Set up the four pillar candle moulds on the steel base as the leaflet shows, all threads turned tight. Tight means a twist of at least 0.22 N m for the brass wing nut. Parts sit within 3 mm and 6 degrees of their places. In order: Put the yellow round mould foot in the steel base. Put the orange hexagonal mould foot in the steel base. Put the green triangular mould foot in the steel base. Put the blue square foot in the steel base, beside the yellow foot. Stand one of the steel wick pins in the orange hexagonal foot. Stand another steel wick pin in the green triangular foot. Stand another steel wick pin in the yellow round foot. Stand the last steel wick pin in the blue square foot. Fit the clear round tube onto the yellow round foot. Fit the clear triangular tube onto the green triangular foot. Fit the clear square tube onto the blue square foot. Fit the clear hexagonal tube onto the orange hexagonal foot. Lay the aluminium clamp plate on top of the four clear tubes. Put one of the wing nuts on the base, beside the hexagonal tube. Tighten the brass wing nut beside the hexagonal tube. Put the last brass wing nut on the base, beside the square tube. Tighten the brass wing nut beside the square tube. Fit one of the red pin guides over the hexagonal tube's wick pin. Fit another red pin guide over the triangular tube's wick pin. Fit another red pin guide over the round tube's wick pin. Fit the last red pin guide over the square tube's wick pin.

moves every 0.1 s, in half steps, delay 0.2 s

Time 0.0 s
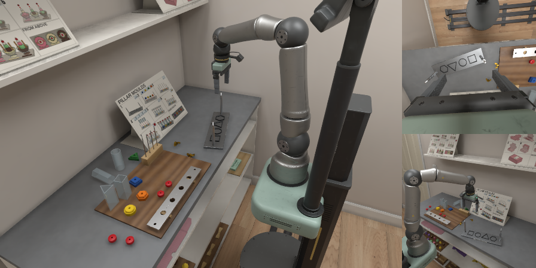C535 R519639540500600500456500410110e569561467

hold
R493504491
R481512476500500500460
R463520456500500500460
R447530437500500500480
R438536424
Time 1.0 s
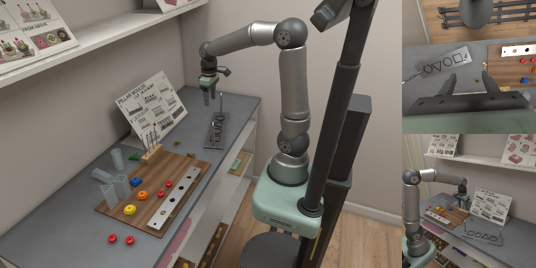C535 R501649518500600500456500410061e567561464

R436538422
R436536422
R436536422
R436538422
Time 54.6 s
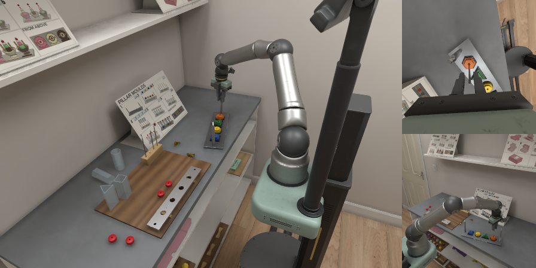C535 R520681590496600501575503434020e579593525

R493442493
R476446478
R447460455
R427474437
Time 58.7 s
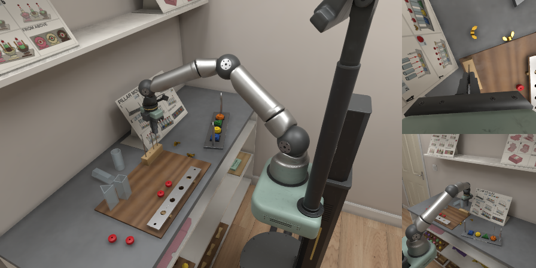C535 R436683518500600500576500435004e523600506

hold
R500482500
R500462500
R500444500
R504438504
R526446519
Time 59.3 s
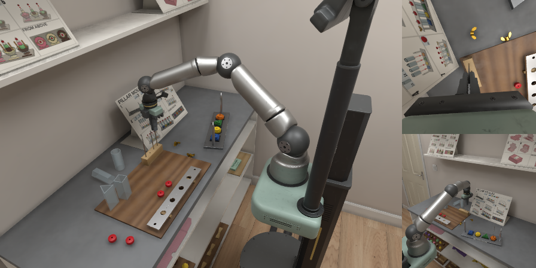C535 R436676518500600500576500435004e524598505

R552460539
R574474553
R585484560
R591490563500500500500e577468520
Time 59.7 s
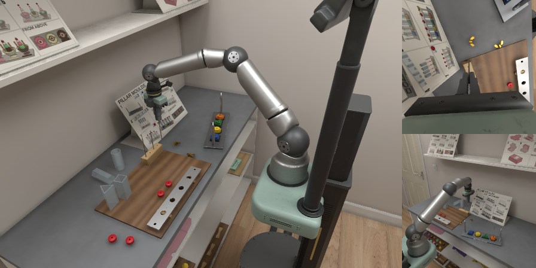C535 R447666525500600500576501435004e534591506

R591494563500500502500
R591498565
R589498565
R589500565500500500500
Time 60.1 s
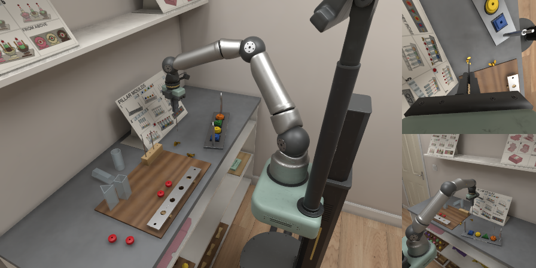C535 R469665540498600501576502435004e550584509

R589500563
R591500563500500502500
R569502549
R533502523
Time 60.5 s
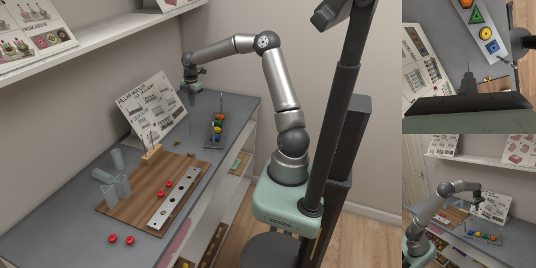C535 R489665554497600501576503435000e564580509

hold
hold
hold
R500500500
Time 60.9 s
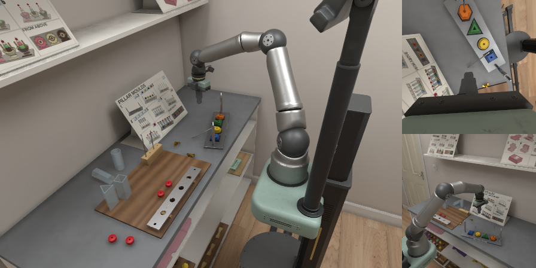C535 R491665555497600501576503435000e566580509

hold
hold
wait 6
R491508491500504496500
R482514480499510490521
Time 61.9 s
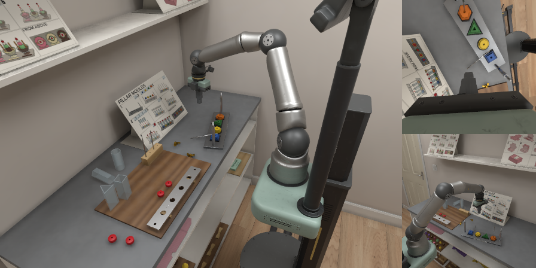C535 R491665555497600501576502435000e566580509

R479518476500516482500
R483518476502522478500
R488524479503526474500
R492530485503526474500
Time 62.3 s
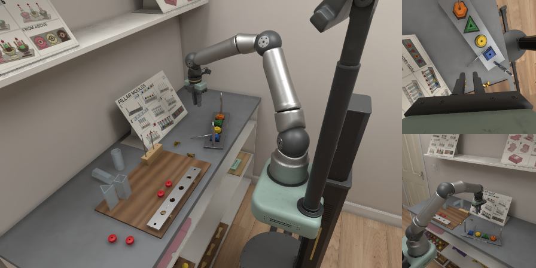C535 R488668551507600500570495428021e557582510

R495534490505526473500
R499534492507526471500
R499536492509526471500
R501536494509524473500
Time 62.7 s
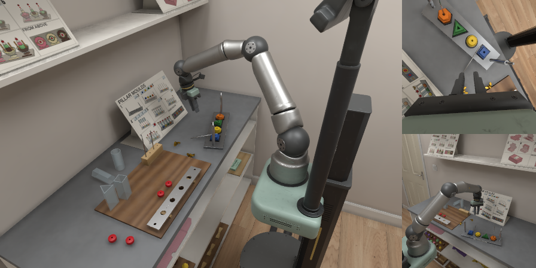C535 R486675548527596500552485416021e545588511

R504536496509524473500
R504536496511524473500
R502536498513522472500
R504534498515522472500
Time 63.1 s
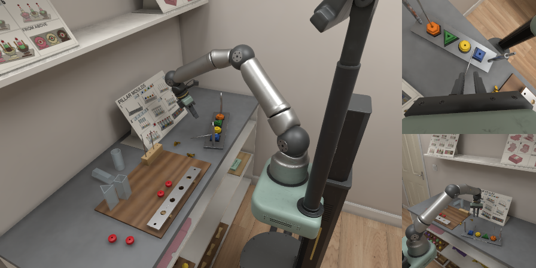C535 R486684547549587499528483406021e533597512

R504534498515522474500
R504534498515520474500
R504534500517518472500
R504536500517518474500
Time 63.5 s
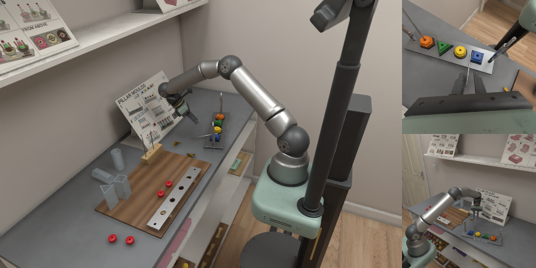C535 R487690546564577498511489401021e522608512

R504536500514514480500
R502532500509508487500
R502518500
R500506500502500498500
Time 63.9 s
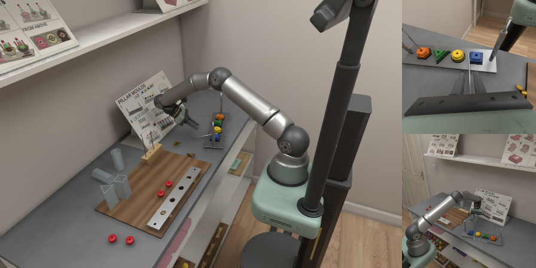C535 R488698546576565498498499400021e514618512

R500500500
hold
hold
hold
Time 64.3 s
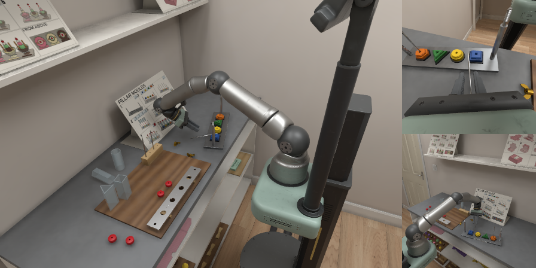C535 R488699546577564498498500400021e514619512

R500512500
R500526498e499518510
R498540498
R498548500
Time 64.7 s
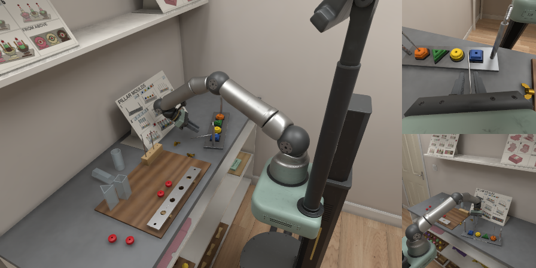C535 R488702546577564498498500400021e514621512

R500542500500502500500
R500528500
R500512500
hold
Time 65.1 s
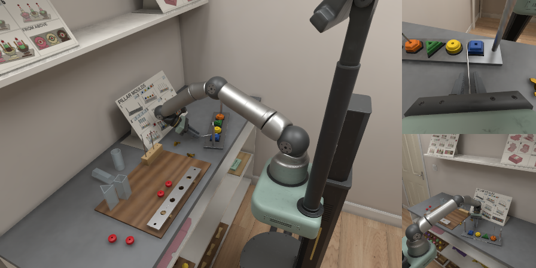C535 R488711546577564498497500400021e512627514

hold
R500500500500500502479
hold
hold
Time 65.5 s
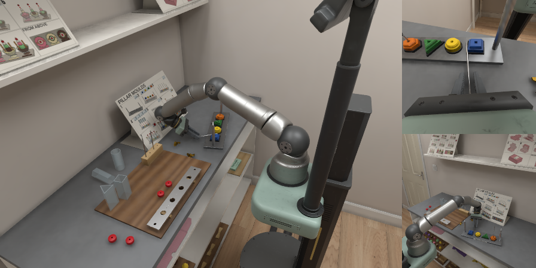C535 R488711546577564498497500400021e512627514

hold
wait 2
R500482500
R500464500
R500448502495498511500
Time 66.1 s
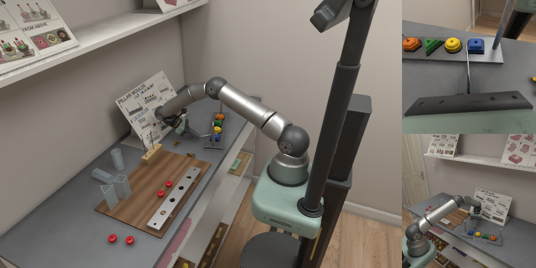C535 R488710546577564498497500400003e513625513

R500442502492498523500
R502444504491498531500
R502456504491498533500
R503464508489498533500
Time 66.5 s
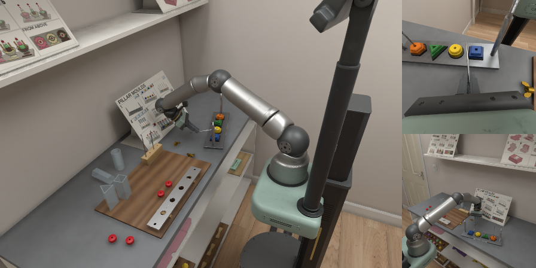C535 R488699546569573496498496400003e521612514

R505466510490496535500
R509466511492496537500
R511466511492498535500
R514470515492498535500
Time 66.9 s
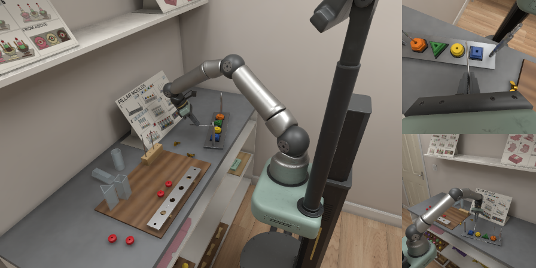C535 R489691548548588492503490401003e535598514

R514472517492496535500e577462508
R518472518492496535500
R518476520492496535500
R520478520494496537500
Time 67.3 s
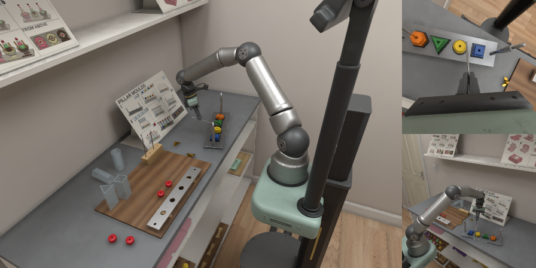C535 R492684552520597488510485402003e551589515

R522480520494496537500
R522482522494496535500
R523484524494496535500
R525486524494496537500
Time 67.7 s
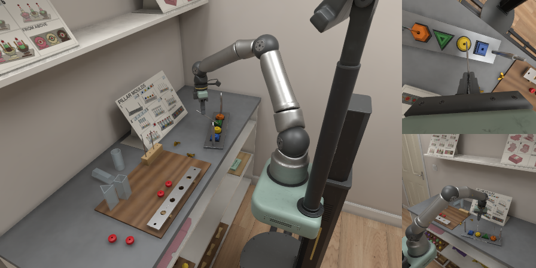C535 R496680556496599484516485403003e567585516

R527486523496496537500
R525486524496496537500
R525486524496496537500
R527488523496496537500
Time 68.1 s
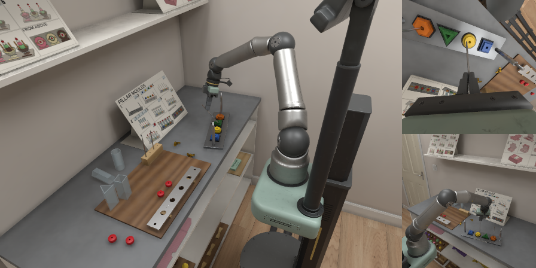C535 R502676561467592480524488404003e583585517

R527486523496496537500
R527486523498496536500
R527488525498498536500
R529490527498498536500
